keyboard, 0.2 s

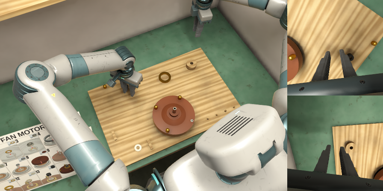R 227 951 823, 0 100 0, 20 0 -98, 27. L -94 1028 546, 0 100 -1, -89 1 46, 27. Base. Camera 1128, -2 89 45, 100 3 0

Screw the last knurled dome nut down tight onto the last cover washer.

L> a24 f5 w14 q8
